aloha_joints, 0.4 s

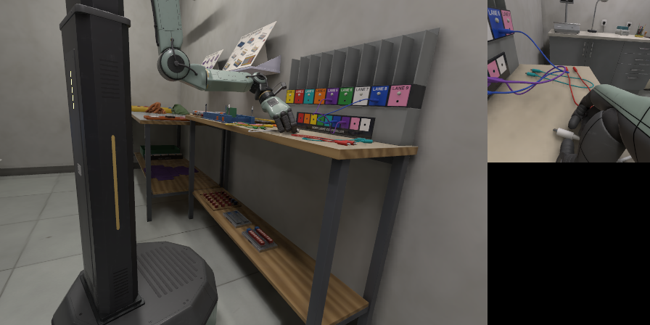R joints 18 0 92 -45 -81 122, 476 -293 848, 40 -30 -86, -59 -80 0, 9, tips 22 36 128, 23 77 131, 7 52 89, -13 49 80. Torso joints 751. Base. Camera -310 -827 934, 69 69 -23, 72 -69 7
[0.308, 0.003, 1.611, -0.789, -1.415, 2.126, 0.08, 0.022, 0.036, 0.128, 0.023, 0.077, 0.131, 0.007, 0.052, 0.089, -0.013, 0.049, 0.080, 0.751, 0.000, 0.000, 0.000]

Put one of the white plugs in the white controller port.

[0.309, 0.001, 1.611, -0.788, -1.414, 2.125, 0.04, 0.023, 0.039, 0.129, 0.024, 0.072, 0.131, 0.007, 0.052, 0.089, -0.013, 0.049, 0.080, 0.751, 0.000, 0.000, 0.000]
